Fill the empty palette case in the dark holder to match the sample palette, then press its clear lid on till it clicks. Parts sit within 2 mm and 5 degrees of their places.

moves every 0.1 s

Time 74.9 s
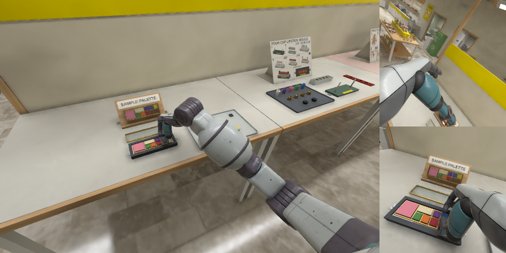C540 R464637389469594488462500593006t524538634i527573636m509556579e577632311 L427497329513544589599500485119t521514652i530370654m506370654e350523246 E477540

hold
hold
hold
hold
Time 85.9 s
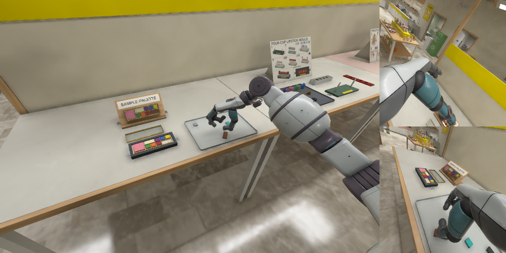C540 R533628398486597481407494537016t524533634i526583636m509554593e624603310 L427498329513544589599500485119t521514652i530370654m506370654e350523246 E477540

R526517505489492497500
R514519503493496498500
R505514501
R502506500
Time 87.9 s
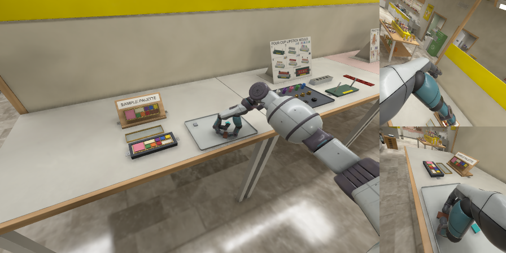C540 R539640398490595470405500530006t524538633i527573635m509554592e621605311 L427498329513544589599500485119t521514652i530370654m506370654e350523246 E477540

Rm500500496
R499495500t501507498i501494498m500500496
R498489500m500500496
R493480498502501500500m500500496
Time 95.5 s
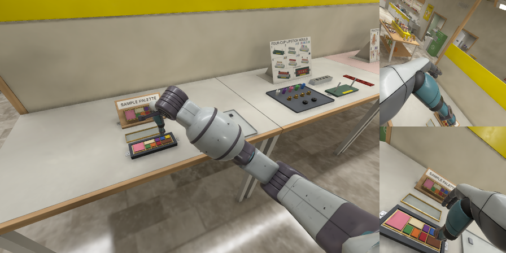C540 R459619393490598517461480590071t522514653i529605655m506606654e571623322 L427498329513544589599500485119t521514652i530370654m506370654e350523246 E477540

R452502521497500499500t500510500i500489500m500489500
R456505520493500496500t500509500i500489500m500489500
R467515514490500494500t500508500i500489500m500489500
R480524509489500493500t500508500i500489500m499489500
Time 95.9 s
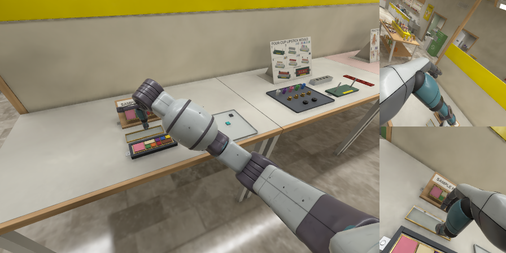C540 R442622400495600508460490591045t521526653i529591655m506592654e551618328 L427498329513544589599500485119t521514652i530370654m506370654e351523246 E477540

R491527505492500495500t500508500i500489500m499489500
R497522502t500509500i501494500m500490500
R500513500t500504500i501494500m500495500
R500505500t500503500i500497500m500497500
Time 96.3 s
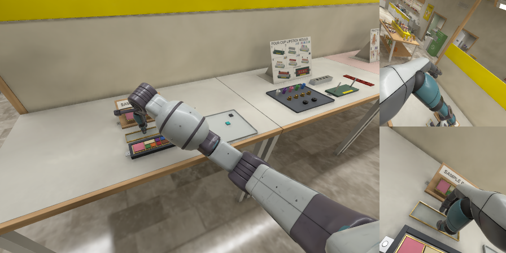C540 R440631401499600501460499592025t522535653i530580655m506580654e547618328 L427498329513544589599500485119t521514652i530370654m506370654e350523246 E477540

R500501500500500500500t500499500i500499500m500499500
Rt500502499i500497499m500498499
Rt500501500i500499500m500499500
Ri500499500
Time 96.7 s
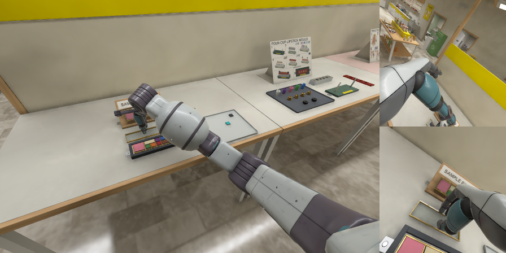C540 R440632401499600501460499592021t522536653i530577655m506578654e547618328 L427498329513544589599500485119t521514652i530370654m506370654e350523246 E477540

Rt500503500i500498500m500499500
R500502500t500500501i500501500m500501500
R500505500t500501500m500501500
R500506500
R500504500
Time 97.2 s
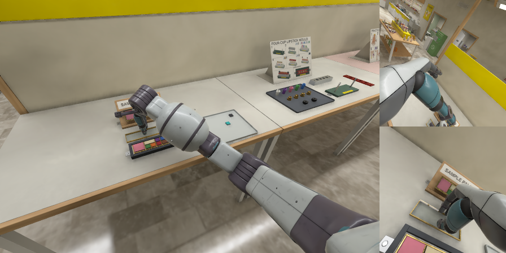C540 R440633401499600501460499592020t522538653i530578655m506579654e547618327 L427498329513544589599500485119t521514652i530370654m506370654e350523246 E477540

R500502500
R500502500
R500502500
R500503500
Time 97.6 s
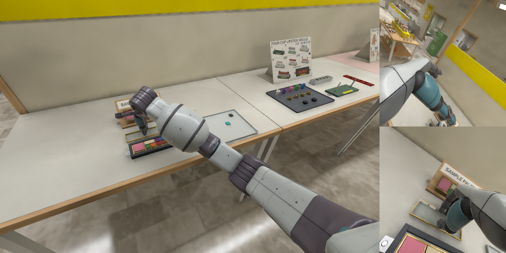C540 R440634401499600501460499592020t522538653i530578655m506579654e547619327 L427498329513544589599500485119t521514652i530370654m506370654e350523246 E477540

hold
R500500500
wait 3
Rt499500500
hold
hold
R500501500
R500502500
R499502502
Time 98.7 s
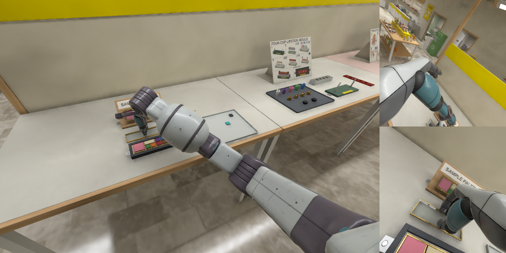C540 R439634401499600501460499592020t521538653i530578655m506579654e547619327 L427498329513544589599500485119t521514652i530370654m506370654e350523246 E477540

R498502505t500499501
R498503506
R498503507
Rt501504499
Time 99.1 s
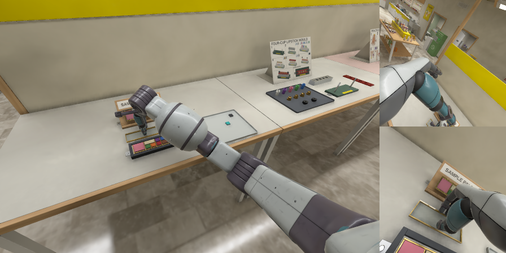C540 R438634404499600501460499592024t521534654i530578655m506579654e546618328 L427498329513544589599500485119t521514652i530370654m506370654e350524246 E477540

R499503503
Rt501505499
Rt501504499
Rt500502499i500501500m500501500
R502501500t500497500i500505500m500504500
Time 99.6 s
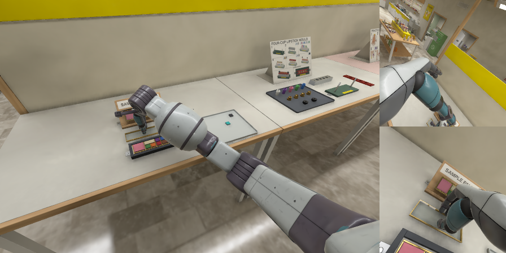C540 R438634404499600501460499592020t522538653i530579655m506579654e545618328 L427498329513544589599500485119t521514652i530370654m506370654e350524246 E477540

R503499500t500492500i500508500m500508500
R502496500t500486500i500510500m500510500
R501495500t500486500i500510500m500511500
Rt500488500i500511500m500511500
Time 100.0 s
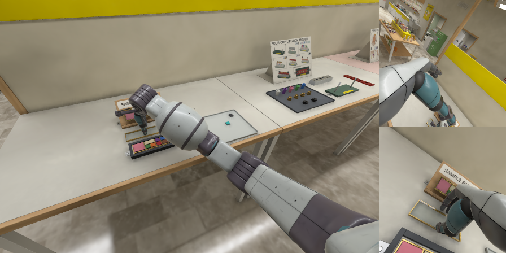C540 R439633404499600501460499592044t521526653i530590655m506590654e546618328 L427498329513544589599500485119t521514652i530370654m506370654e350523246 E477540

R500499500t500490500i500511500m500511500
Rt500491500i500510500m500510500
hold
Rt500496500
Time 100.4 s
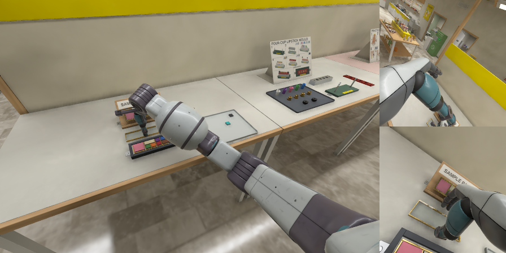C540 R439633404499600501460499592068t521514653i530602655m505603654e546618328 L427498329513544589599500485119t521514652i530370654m506370654e350523246 E477540

hold
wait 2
Rt500501500m500499500
R500502499
R500504499500499501500
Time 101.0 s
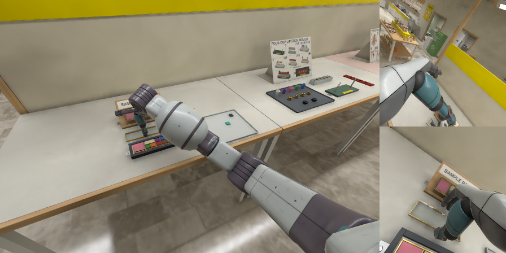C540 R439633403499600501460499592069t521513653i530603655m505603654e546618328 L427498329513544589599500485119t521514652i530370654m506370654e350523246 E477540

R500506498
R501506498
R500506499
R500505500
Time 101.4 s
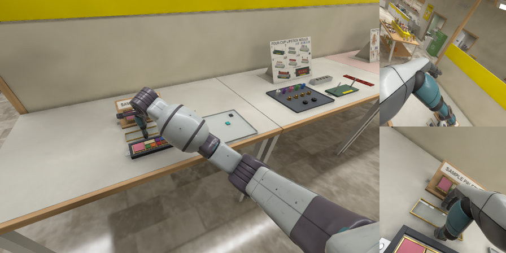C540 R439636403498600501459499591069t521514653i530603655m505603654e547619327 L427498329513544589599500485119t521514652i530370654m506370654e350523246 E477540

R500504500
R500503500
R500503500
R500503500
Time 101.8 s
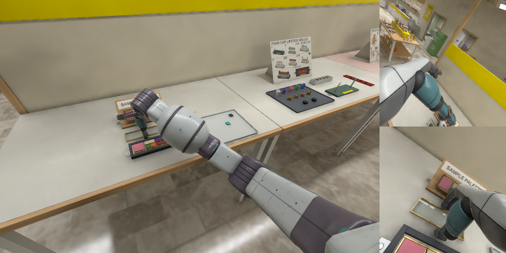C540 R439637403498600501459498591069t521514653i530603655m505603654e547620326 L427498329513544589599500485119t521514652i530370654m506370654e350523246 E477540

R500503500
R500500500
Rt500499500
hold
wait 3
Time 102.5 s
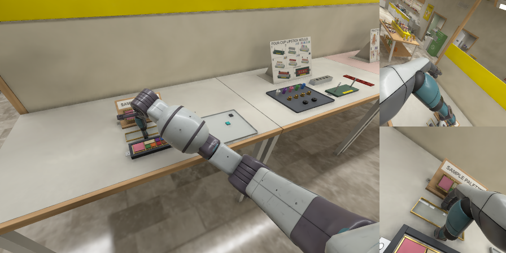C540 R439637403498600501459499591069t521513653i530603655m505603654e547620326 L427498329513544589599500485119t521514652i530370654m506370654e350523246 E477540

Rt500503500i500497500m500497500
Rt500506500i500495500m500495500
Rt500505500m500495500
Rt500505500i500495500m500495500
Rt500504500i500495500m500495500
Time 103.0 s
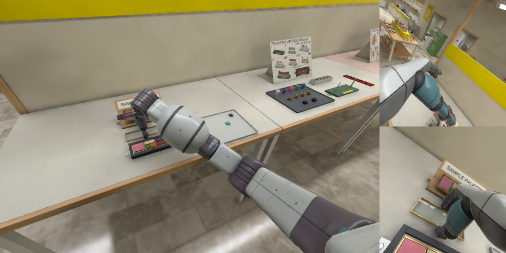C540 R439637403498600501459499591059t521518653i530598655m506597654e547620326 L427498329513544589599500485119t521514652i530370654m506370654e350523246 E477540

Rt500504500i500495500m500495500
Rt500499500i500499500m501500500
Rt500504500i500498500m500500499
Rt500508499i500496499m500499499
hold
Ri500495499m500497500
hold
Rt501507500
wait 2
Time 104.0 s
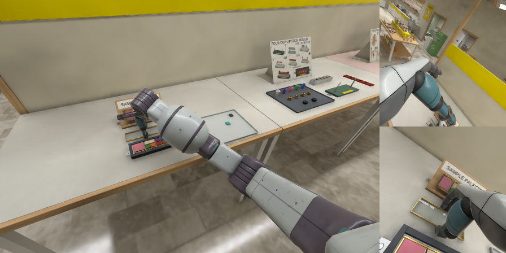C540 R439637403498600501459499591055t521519653i530594654m506595654e547620326 L427498329513544589599500485119t521514652i530370654m506370654e350523246 E477540

R500496500
R500491500
R500481499501499500500
R503474496502500501500
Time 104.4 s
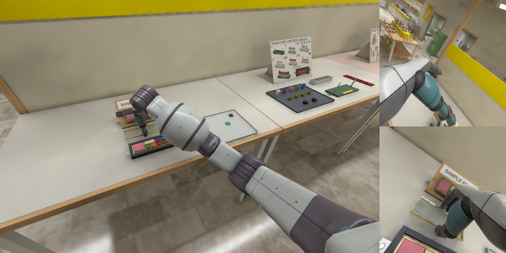C540 R439632402498600502459498591055t522519653i530594654m506595654e547619327 L427498329513544589599500485119t521514652i530370654m506370654e350523246 E477540

R509473488508500505500
R516479476512500508500
R525489464509500506500
R529496459502500502500e536515484
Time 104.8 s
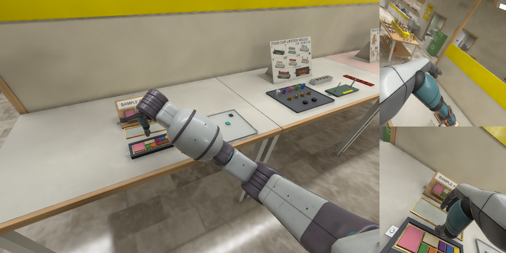C540 R447624392490598515460482590055t522519653i530594654m506595654e558624323 L427498329514544589599500485119t521514652i530370654m506370654e350524246 E477540

R525502463495501497500e523506492
R519505472491501494500
R511509484490500493500
R505513493491500494500
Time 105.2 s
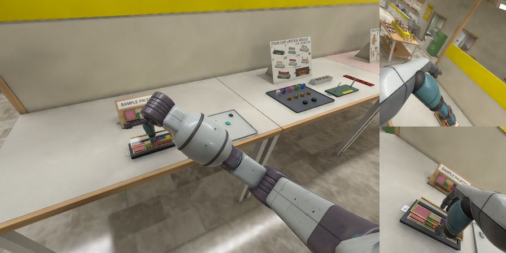C540 R454627381497600504460495591055t522519653i530594654m506595654e564626320 L427498329513544589599500485119t521514652i530370654m506370654e350524246 E477540

R502509498
R501505499
hold
hold
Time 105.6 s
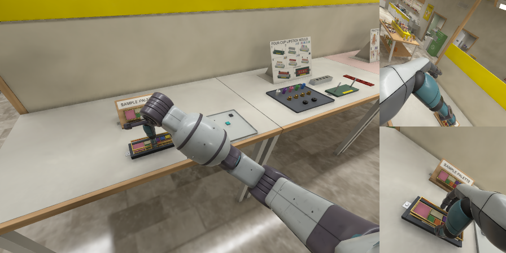C540 R455629381499600502460498592055t522519653i530594654m506595654e563626320 L427498329513544589599500485119t521514652i530370654m506370654e350523246 E477540

hold
hold
R499501500500500499500
R499503500501500497500
R498504500501499496500
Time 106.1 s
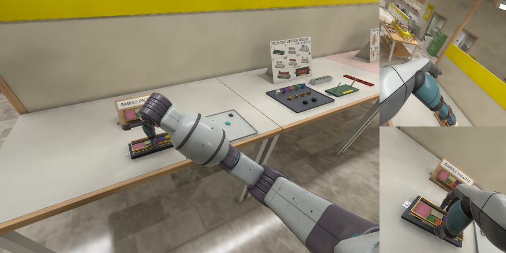C540 R454629381501600502460498592055t522519653i530594654m506595654e563625321 L427498329513544589599500485119t521514652i530370654m506370654e350523246 E477540

R499505499
R499506499
R500505500
R500503500
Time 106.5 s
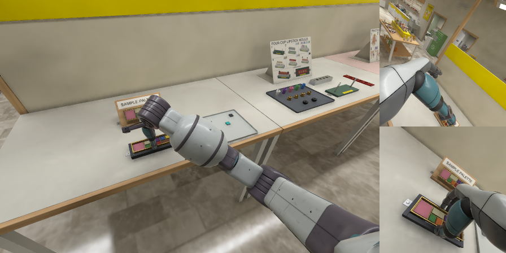C540 R454631381503600502459499591055t522519653i530594654m506595654e562626321 L427498329513544589599500485119t521514652i530370654m506370654e350523246 E477540

R500503500
R500503500
R500502500
R500502500
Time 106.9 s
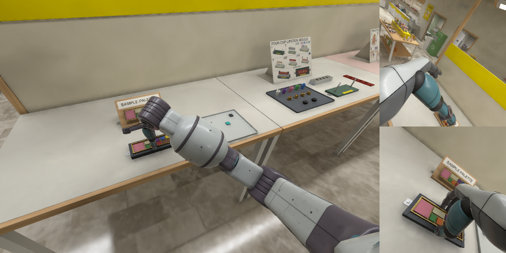C540 R454632381503600502459499591055t522519653i530594654m506595654e562626320 L427498329513544589599500485119t521514652i530370654m506370654e350524246 E477540

hold
R500500500
hold
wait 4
R500497500
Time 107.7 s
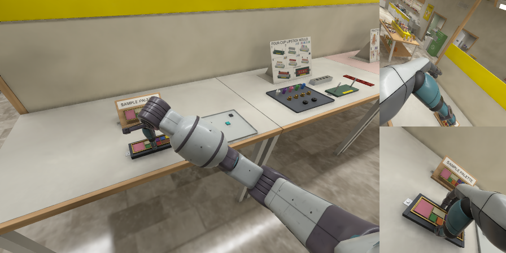C540 R454632381503600502459499591055t522519653i530594654m506595654e562626320 L427498329513544589599500485119t521514652i530370654m506370654e350523246 E477540

R500495500
R500496500501501500500
R500499501501501499500
hold
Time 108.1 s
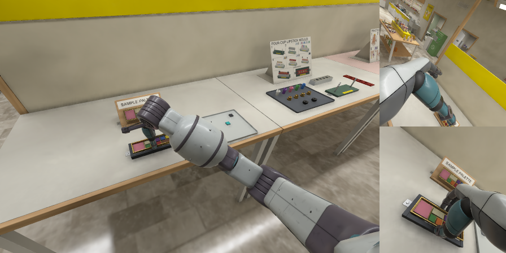C540 R454631381503600503460498592055t522519653i530594654m506595654e562626321 L427498329513544589599500485119t521514652i530370654m506370654e350523246 E477540

hold
hold
hold
R500501500
R500502500
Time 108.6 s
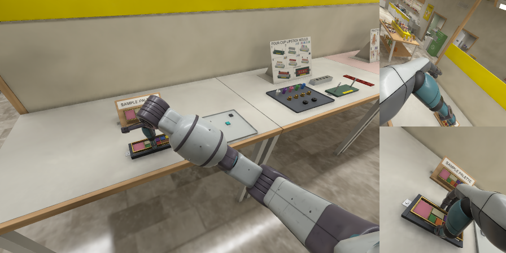C540 R454631381504600503460498592055t522519653i530594654m506595654e562625321 L427498329513544589599500485119t521514652i530370654m506370654e350523246 E477540

R500502500
R500502500
R500502500
R500503500
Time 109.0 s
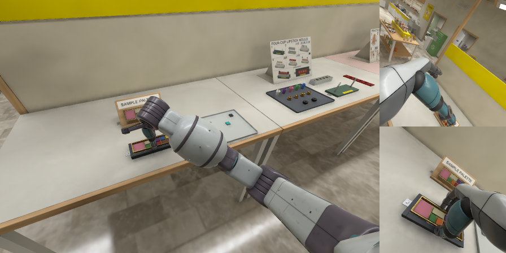C540 R454632381504600503460499592055t522519653i530594654m506595654e562626320 L427498329513544589599500485119t521514652i530370654m506370654e350523246 E477540

hold
R500500500
Rt499507499i500496500
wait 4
Rt501507499
R500500500t500503500i500498500m500499500
Rt499500500i500501500m500501500
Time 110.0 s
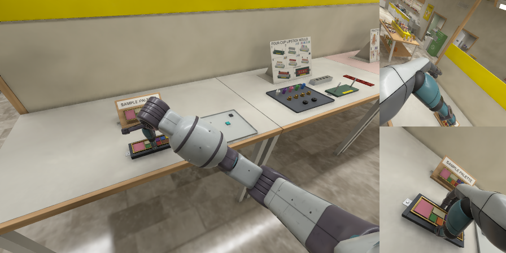C540 R454632381503600503460498592055t521519653i530595655m506595655e562626320 L427498329513544589599500485119t521514652i530370654m506370654e350523246 E477540

Rt500499500
R500499500i500501500m500501500
R500495500t500499500i500501500m500501500
R500490501501500500500t500498500i500502500m500502500
